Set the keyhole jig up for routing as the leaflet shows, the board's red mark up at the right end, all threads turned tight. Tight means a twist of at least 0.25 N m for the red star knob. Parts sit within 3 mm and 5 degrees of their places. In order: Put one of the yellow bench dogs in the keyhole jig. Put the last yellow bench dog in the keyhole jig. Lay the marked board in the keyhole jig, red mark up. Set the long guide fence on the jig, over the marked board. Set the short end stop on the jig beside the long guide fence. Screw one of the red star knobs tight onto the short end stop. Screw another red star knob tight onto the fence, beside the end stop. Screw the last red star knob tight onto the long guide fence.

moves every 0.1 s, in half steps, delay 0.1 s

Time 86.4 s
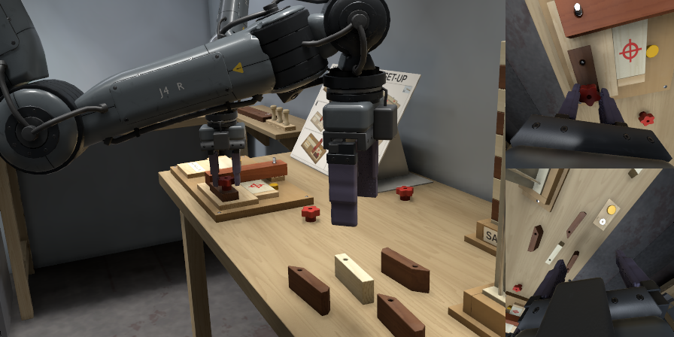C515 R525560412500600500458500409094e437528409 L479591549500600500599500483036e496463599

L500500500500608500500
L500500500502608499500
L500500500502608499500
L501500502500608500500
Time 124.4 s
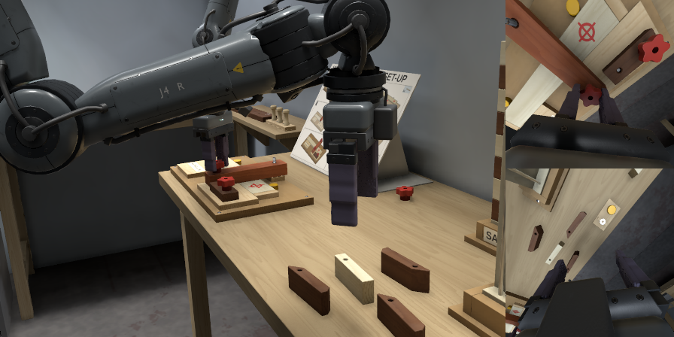C515 R525560412500600500458500409094e437528409 L473589578500600500439500421036e498451599

hold
hold
L498500501501510502500
L498500501501518502500
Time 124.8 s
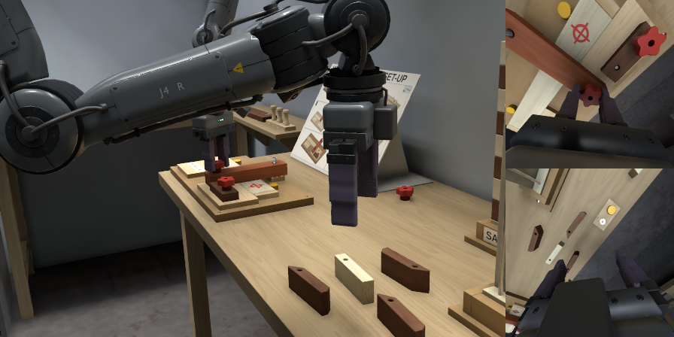C515 R525560412500600500458500409094e437528409 L473589578500600500433500426036e499451599

L500500500500520500500
L500500500500520500500
hold
L502500499500506500500
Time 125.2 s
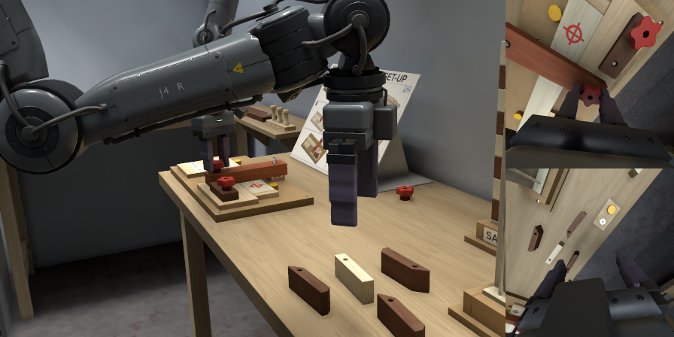C515 R525560412500600500458500409094e437528409 L472589578500600500424500435037e499451599

hold
hold
hold
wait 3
L504500499500518500500
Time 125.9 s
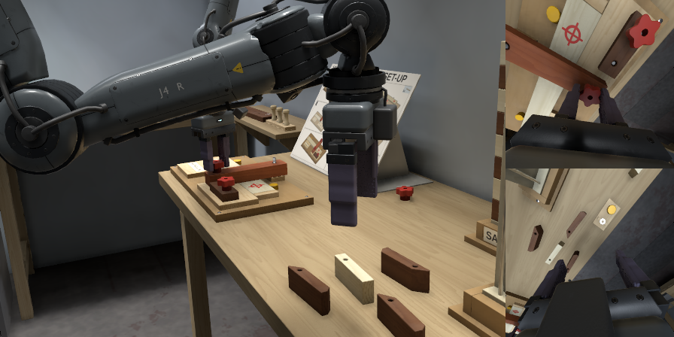C515 R525560412500600500458500409094e437528409 L472589578500600500423500436037e499451599

L504500499500536500500
L503500501499542498500
L501500504499540498500
L502500506500526500500
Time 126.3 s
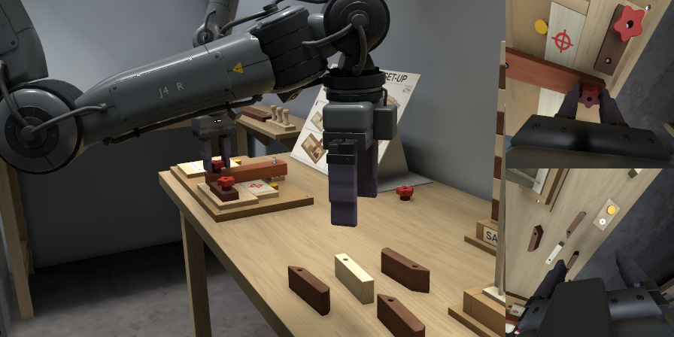C515 R525560412500600500458500409094e437528409 L472589577500600500411500455038e499451599

L504500505502512499500
hold
hold
L501500502500500500500
hold
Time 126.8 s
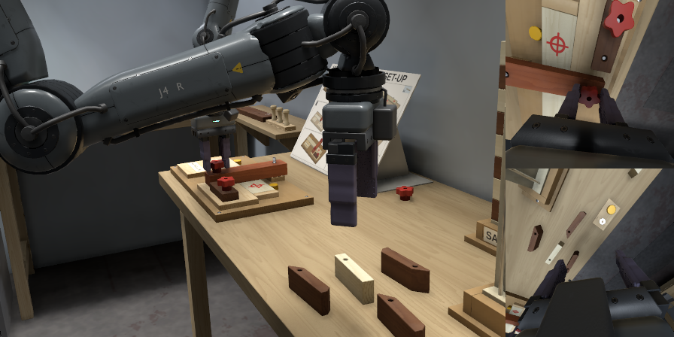C515 R525560412500600500458500409094e437528409 L472589577500600500407500462037e499451599

hold
hold
L500500500
hold
hold
hold
L500500500500500500513
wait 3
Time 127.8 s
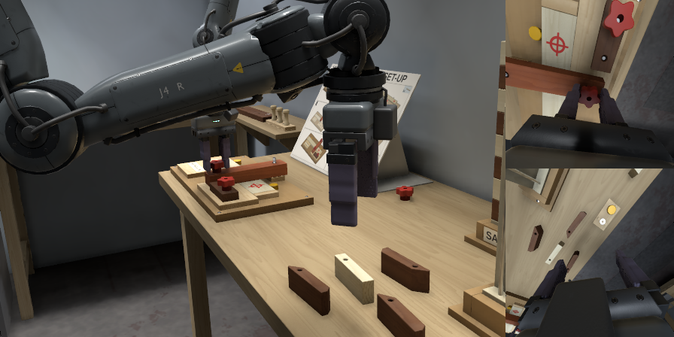C515 R525560412500600500458500409094e437528409 L472589577500600500407500462037e499451599

hold
hold
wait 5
L498500501
hold
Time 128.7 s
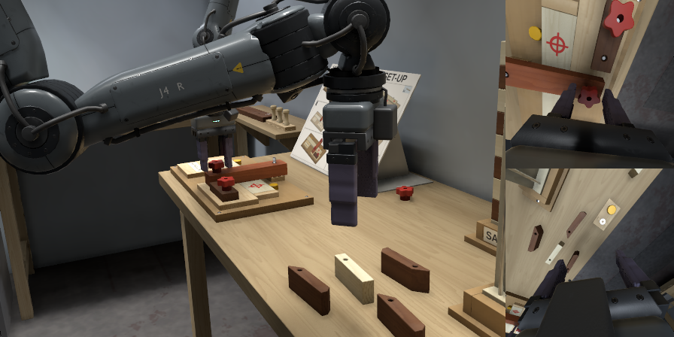C515 R525560412500600500458500409094e437528409 L472589577500600500407500462050e499451599

hold
L501496502502502499506
L503480503
L505458502500500500500
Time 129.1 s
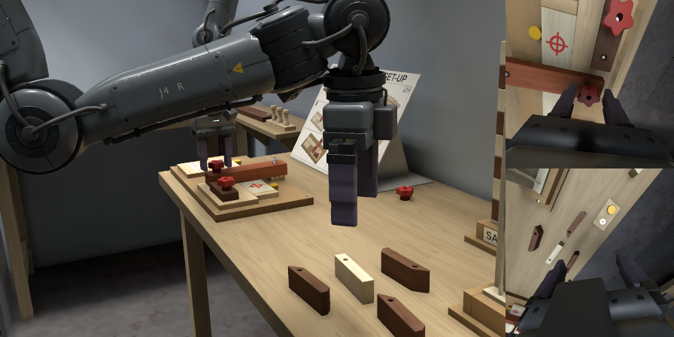C515 R525560412500600500458500409094e437528409 L472589577500600500407500463050e499451599

L511436500
L518426496
L539444490
L560472484
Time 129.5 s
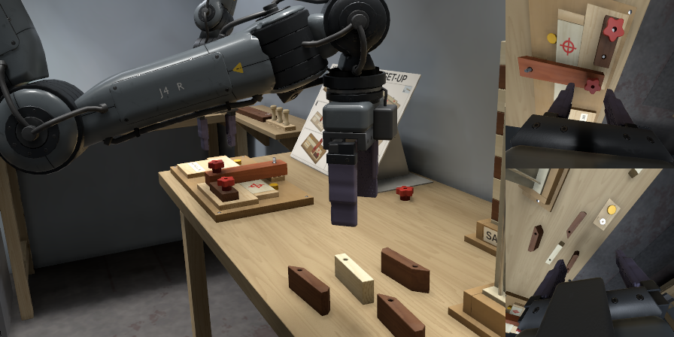C515 R525560412500600500458500409094e437528409 L475575577500600500407500463056e505439596

L575494479
L585506477
L588508478
L588508478
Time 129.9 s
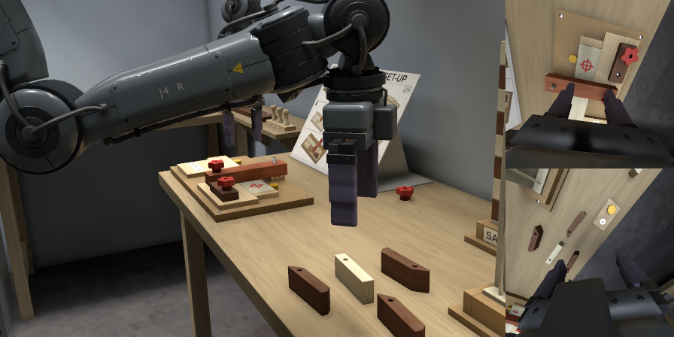C515 R525560412500600500458500409094e437528409 L493574572500600500407500463056e508432593

L587508476
L585508477
L576508481
L562506484
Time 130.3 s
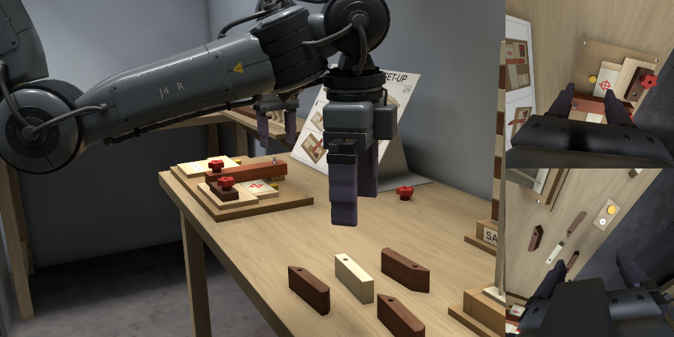C515 R525560412500600500458500409094e437528409 L511575567500600500407500463056e507434593

L552504485
L546504487500498500500
L545506488500492500500
L545506488500482500500
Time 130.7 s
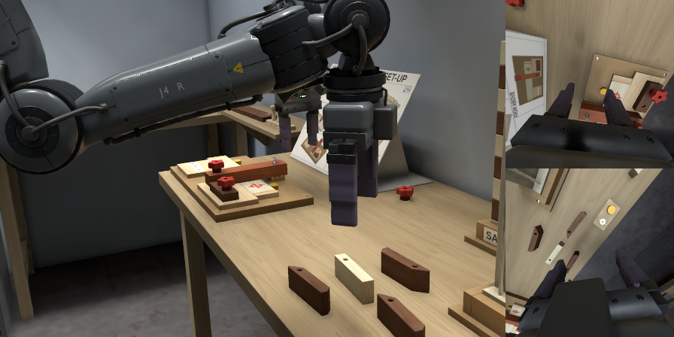C515 R525560412500600500458500409094e437528409 L523576564500600500408500462056e506439595

L545504488500468500500
L545504490500454500500
L543504489500440500500
L543504489500426500500
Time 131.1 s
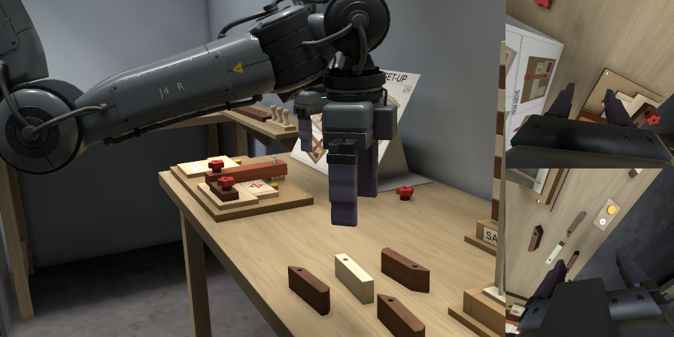C515 R525560412500600500458500409094e437528409 L533578562500600500422500437056e504447597

L545504488502414499500
L545504488502406499500
L545506488499404498500
L545506490499402498500
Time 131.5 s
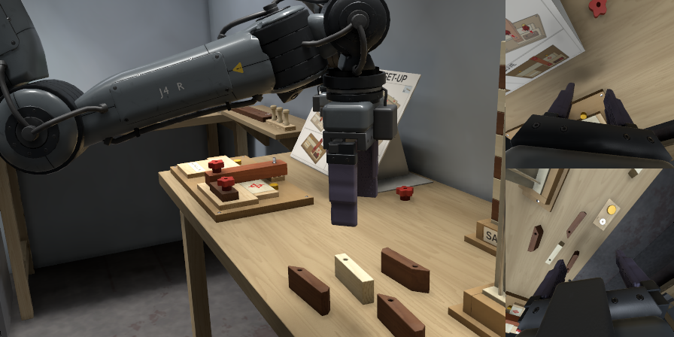C515 R525560412500600500458500409094e437528409 L542578559500600500478500402056e502458597

L545504488500402500500
L545504488500402500500
L545504488502402499500
L545504488500404500500e501566474
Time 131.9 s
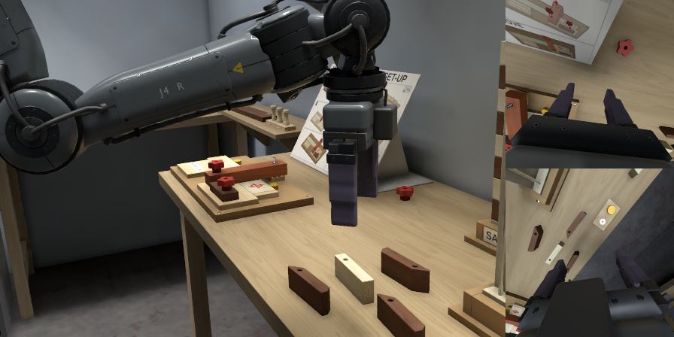C515 R525560412500600500458500409094e437528409 L552579557500600500550500413056e501470595

L545504488500404500500e504562471
L543504490500402500500
L545504488502402499500
L543506489500402500500e524534466
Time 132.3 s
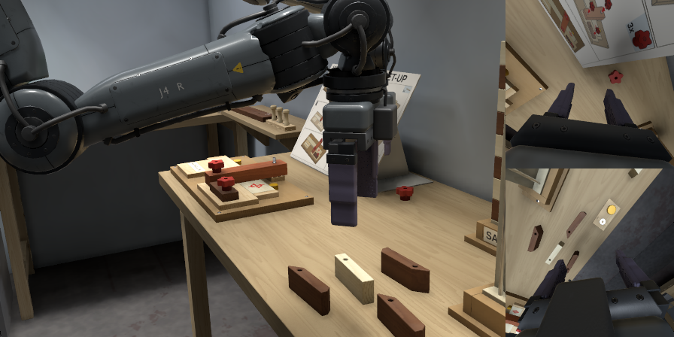C515 R525560412500600500458500409094e437528409 L562580554500600500595500470056e502483589

L545504488500404500500e528522466
L545504490500408500500e533514467
L543510489500416500500e530516466
L537520491500428500500
